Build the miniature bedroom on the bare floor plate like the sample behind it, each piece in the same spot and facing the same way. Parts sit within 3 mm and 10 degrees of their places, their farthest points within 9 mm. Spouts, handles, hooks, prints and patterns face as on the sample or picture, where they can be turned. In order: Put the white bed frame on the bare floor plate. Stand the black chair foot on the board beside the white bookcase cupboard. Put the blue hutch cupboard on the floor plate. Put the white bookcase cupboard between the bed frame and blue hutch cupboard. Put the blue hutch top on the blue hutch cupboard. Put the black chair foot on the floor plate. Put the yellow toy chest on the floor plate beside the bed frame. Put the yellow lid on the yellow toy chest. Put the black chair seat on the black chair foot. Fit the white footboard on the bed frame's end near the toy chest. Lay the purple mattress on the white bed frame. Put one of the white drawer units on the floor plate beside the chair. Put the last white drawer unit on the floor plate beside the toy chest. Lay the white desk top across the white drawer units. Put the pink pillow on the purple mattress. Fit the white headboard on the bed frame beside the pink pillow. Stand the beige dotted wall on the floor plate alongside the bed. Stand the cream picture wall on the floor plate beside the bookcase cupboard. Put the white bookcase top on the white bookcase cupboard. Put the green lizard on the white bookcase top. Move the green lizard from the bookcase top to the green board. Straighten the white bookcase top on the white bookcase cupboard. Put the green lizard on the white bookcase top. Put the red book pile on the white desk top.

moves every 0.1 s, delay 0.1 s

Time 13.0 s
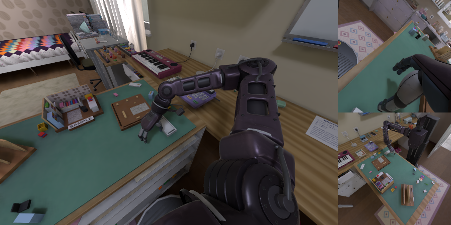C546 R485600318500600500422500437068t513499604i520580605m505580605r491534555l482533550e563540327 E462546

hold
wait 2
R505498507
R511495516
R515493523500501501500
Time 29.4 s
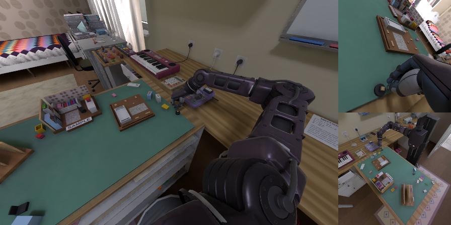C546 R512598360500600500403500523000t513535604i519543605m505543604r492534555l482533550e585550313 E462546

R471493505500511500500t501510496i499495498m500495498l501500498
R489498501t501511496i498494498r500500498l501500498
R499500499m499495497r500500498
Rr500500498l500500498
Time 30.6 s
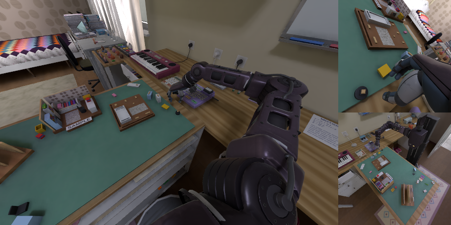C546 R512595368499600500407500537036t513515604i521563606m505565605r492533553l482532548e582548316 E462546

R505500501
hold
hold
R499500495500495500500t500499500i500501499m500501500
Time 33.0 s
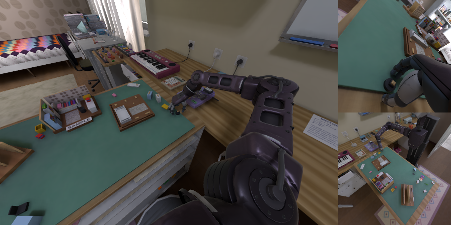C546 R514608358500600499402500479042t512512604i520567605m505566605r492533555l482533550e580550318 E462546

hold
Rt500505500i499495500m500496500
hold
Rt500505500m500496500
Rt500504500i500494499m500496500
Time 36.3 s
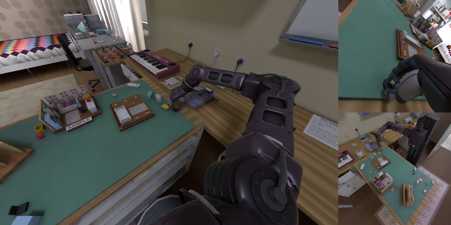C546 R510600359500600499401500487019t513523604i520556605m506554605r492534548l482533544e579548318 E462546

R466492507500518500500
R465496507500518499500t500509498r500501499l500501499
R464497507501518500500t501511498i499495499
R465497507501518500500t501512497m500494498r500501499
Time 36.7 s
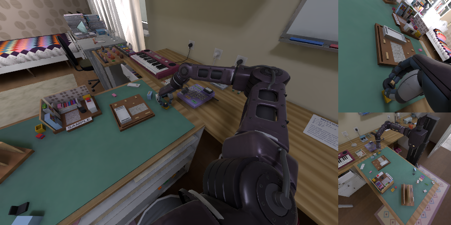C546 R496597363501600499401501512019t513523604i520556605m506554605r491534548l482534543e571543324 E462546

R465496507500518500500t501513497r500501500
R465497508500518500500i499494498r500501500
R464497508501518500500
R464497507501519500500t501507498i500496500m499495499
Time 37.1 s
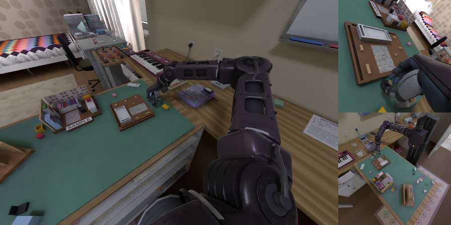C546 R481595367501600499407501537007t513531603i519552604m506550604r492536547l482535543e560539329 E462546

R464497507500519500500i500498500m499496499
R464497507500518501500t499495503i501501502m500498502r500498508l501498507
R465498507501518501500t499495503i501500501m500499502
R472500506501515500500t499496503i501499501m501498502
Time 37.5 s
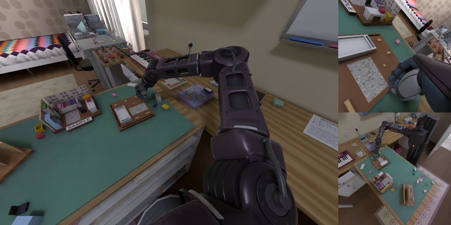C546 R466594371500600498420501560000t514536602i519549604m505545603r492535548l482534544e544534333 E462546

R486500502t500501501i501496500m500496500r500500503
R497500499t500503500i500496500m500497500
Rt500504500i500495500
R500500498500500500500t500504500i500495500
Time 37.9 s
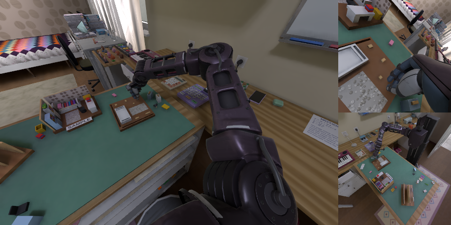C546 R458594373500600499429501570000t513534604i520546605m505542605r492534556l482533550e535532333 E462546

Rt500501500i500499500m500498500
Rt500507498i499497499m500496498r500500499l500500499
R503500499t500508497r500500498
R511501498501502500500t500499499i500505500m500505499r500500499
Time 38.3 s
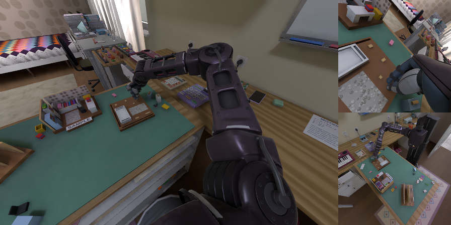C546 R458594373500600499429501571000t513535605i520544605m505542606r492534556l482533550e536532333 E462546

R521502497501505500500t500485501i501514501m501515501l500500501e524508499
R527502497500506500500t499477501i501521501m501522501r500500501e530511498
R529502498500506500500t499480500i500517500m500519500
R524502498501505500500m499511499
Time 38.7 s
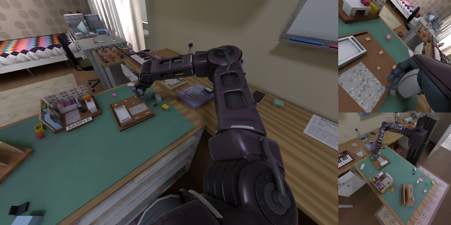C546 R468595372500600499434501575026t513521605i521559606m506559606r492534555l482533550e546535332 E462546

R518502498501504500500
R510501498
hold
hold
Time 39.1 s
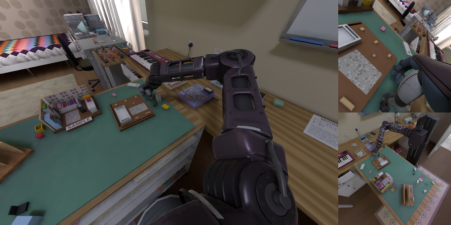C546 R474595372500600500438500578039t512514604i520565605m505565605r492534555l482533550e551536332 E462546

hold
R510501491500503500500
R521502482500506500500
R530504476500508500500
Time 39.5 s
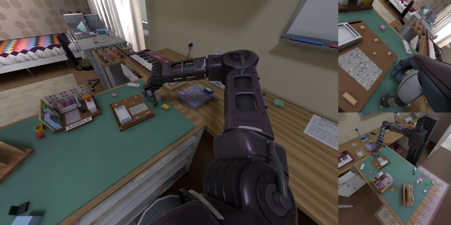C546 R477596370500600500440500580040t512513604i520565605m505566605r492534555l482533550e553536331 E462546

R531508475500509500500
R523514481500508500500
R513519489500507499500
R505518495
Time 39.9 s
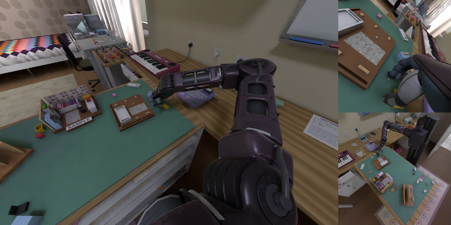C546 R488600362499600501450499587040t512513604i520565605m505566605r492534555l482533550e564540327 E462546

R501514497
R500508498
R499506499
R498503502
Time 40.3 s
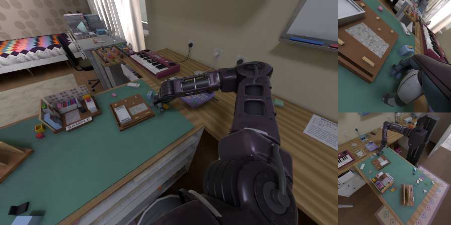C546 R489606361500600500452500588040t512513604i520565605m505565605r492534555l482533550e564543328 E462546

R496500505
R496497505
R497495503
R497495503
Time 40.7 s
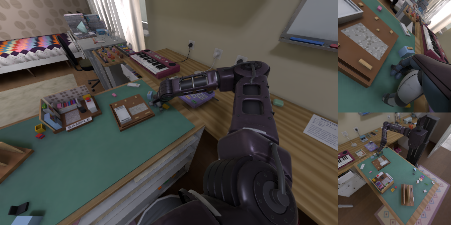C546 R488605364500600500452500588039t512513604i520565605m505565605r492534555l482533550e562542328 E462546

R496495504
R496496505
R496497505
R496497505
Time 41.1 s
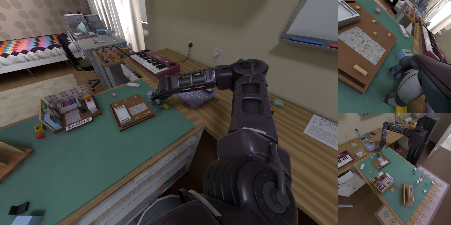C546 R486603366500600500452500588040t512513604i520565605m505565605r492534555l482533550e561541329 E462546

R496497505
R496497506
R496499506
R496500506
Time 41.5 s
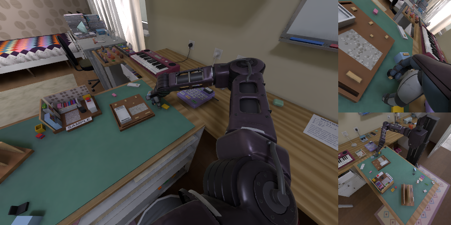C546 R485602369500600500452500588039t512513604i520565605m505565605r492534555l482533550e559541330 E462546

R495500506
R494498509i500501500
R492495512
R491493514
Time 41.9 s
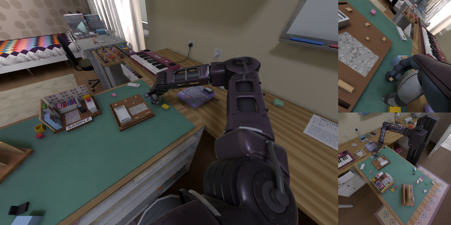C546 R483602373500600500452500588040t512513604i520565605m505565605r492534555l482533550e556540331 E462546

R491493514
R494496508
R498498502
hold
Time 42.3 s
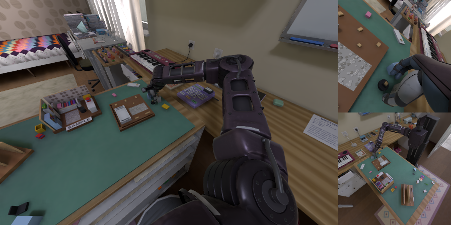C546 R480599378500600500452500588040t512513604i520566605m505565605r492534555l482533550e551539332 E462546

hold
R499494499500503500500t500494500i500506500m500506500
R498489501500507500500t500490500i500509500m500510500
R497488505500511500500
R496490508500513500500
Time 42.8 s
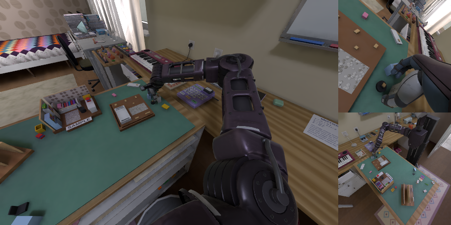C546 R479596379500600500458500591053t512507604i520572605m505572605r492534555l482533550e550538332 E462546

R494492511500515500500
R493493512500517500500
R493494512501517500500
R494494513501517500500e480496502
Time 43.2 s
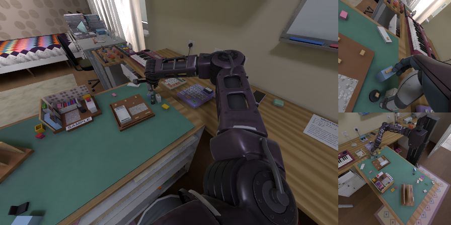C546 R477593384500600499480501598059t512503604i520575605m505575605r492534555l482533550e542536334 E462546

R493494513501517500500e477496502
R493495513500516500500e476499502
R494498512500515500500
R495501511501514500500
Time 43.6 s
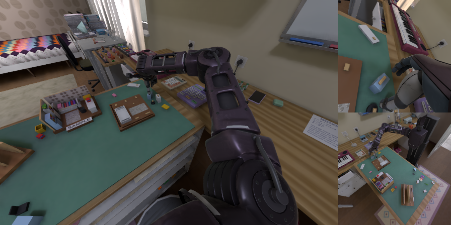C546 R474592391500600499504501600059t512503604i520575605m505575605r492534555l482533550e531535334 E462546

R496507506501510500500
R498511502500505500500
R500509500500502500500
hold
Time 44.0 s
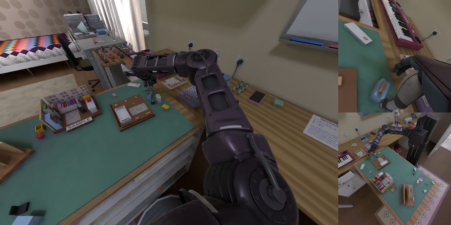C546 R473594394500600499517501599059t512503604i520575605m505575605r492534555l482533550e527537335 E462546

hold
hold
hold
R500506497
R500513497501499499500
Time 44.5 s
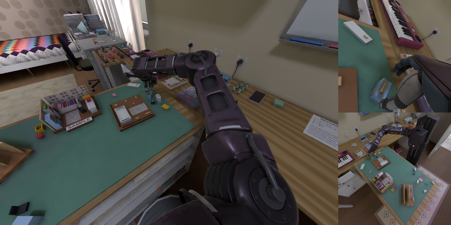C546 R473595394499600500517500599059t512503604i520575605m505575605r492534555l482533550e526538335 E462546

R500516497
R499515497
R500513498
R500511499
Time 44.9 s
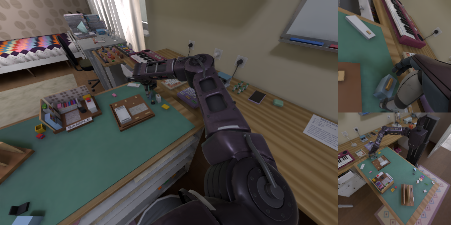C546 R473601393500600500516500599059t512503604i520575605m505575605r492534555l482533550e526540335 E462546

R500507499
hold
hold
hold
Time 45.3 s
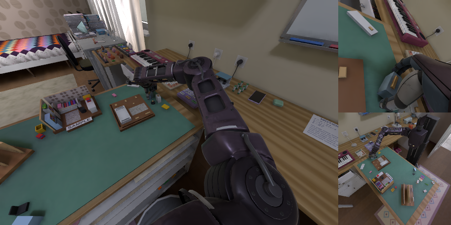C546 R473605393500600500516500599059t512503604i520575605m505575605r492534555l482533550e526542335 E462546

hold
Rt500506500i500495500m500495500
hold
Rt500506500i500495500m500495500
Rt500505500i500495500m500495500
Rt500505500i500495500m500495500
Ri500495500m500495500
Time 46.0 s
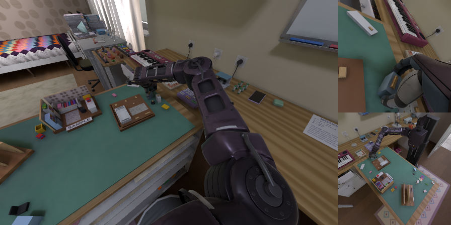C546 R473604393500600500516500599047t512510604i520569605m505569605r492534555l482533550e526542335 E462546

Rt500504500i500495500m500495500
Rt500499500i499500500m500495500
Rt501503500i500499500m500499500
Rt501509499i500497499m500498499r500500499l500500499
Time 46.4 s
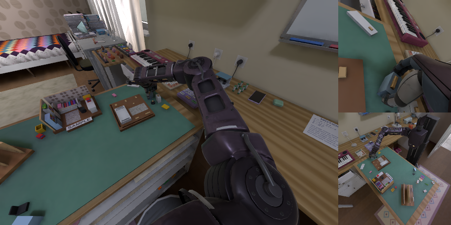C546 R473604393500600500516500599041t512511604i520565606m505565605r492534555l482533550e526542335 E462546

Rt501515498i500494499m500496499r500500497l500500498
Ri499493499
R500498498t501514498i499492499m500493498l501500498
R500492498r500500498l501500498
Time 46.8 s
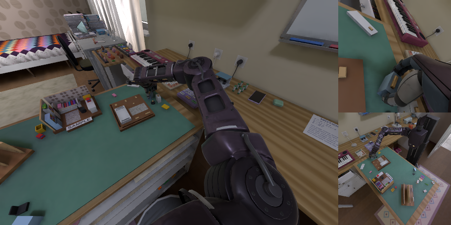C546 R473604393500600500516500599039t513514604i520565605m505565605r492534553l482533548e526542335 E462546

R500486498r500500498
R500489498r500500498l500500498e501495500
R499495499e500496499
Rr500500498l500500498
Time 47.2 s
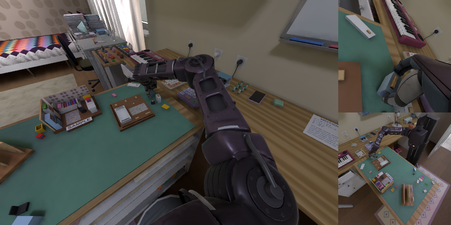C546 R473600393500600500516500599038t513513604i520564605m506564605r492534551l482533546e526540335 E462546

hold
R500498498
R500495496500496500500r500501498l500501499
R500491495500491500500
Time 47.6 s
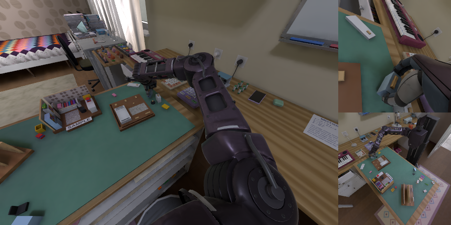C546 R473600393500600500516500599038t513513604i520564605m506564605r492534549l482533544e526539335 E462546

R501490492500486500500
R501491490500484500500
R500492489500482500500
R500494488500481500500r499501499l500501499
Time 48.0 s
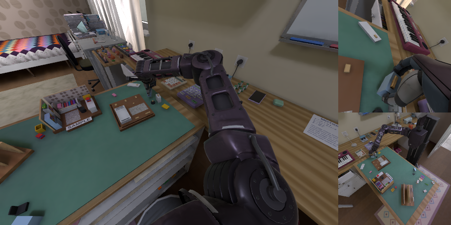C546 R473596391500600501498499600038t513513604i520564605m506564605r492535548l482534544e532537335 E462546

R500495488500482500500
R501495488500482500500
R500496488499481500500
R500497488499481500500e517499497
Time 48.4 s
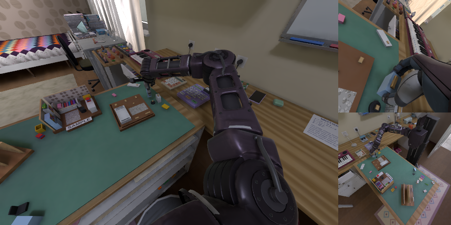C546 R473594386500600501471499596038t513513604i520564605m506564605r491535547l482535543e540537334 E462546

R500497487500482500500
R501497487500482500500
R501498487499481500500
R500498488499481500500
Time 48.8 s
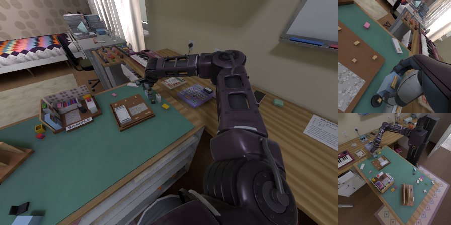C546 R473593381501600501445500584038t513513604i520564605m506564605r491535547l482535543e546537333 E462546

R500498488500482500500
R500498487500482501500
R500498487500481501500
R500498487500481500500
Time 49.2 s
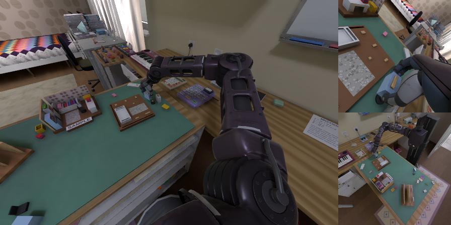C546 R474592377500600501425500566038t513513604i520564605m506564605r491535547l482535543e551538332 E462546

R500498487500481500500
R501499487499482500500
R501499487500481500500e505504499
R500499487500481500500e502503500
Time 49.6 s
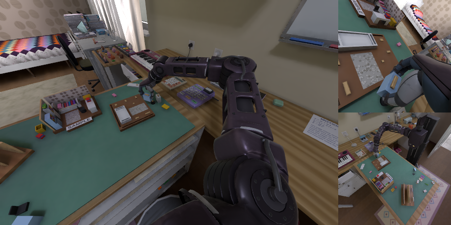C546 R474591371500600500408500540038t513513604i520564605m506564605r491535547l482535543e554541331 E462546

R500498487500481500500
R500498488500481500500
R501499488500481499500
R500500487500482499500
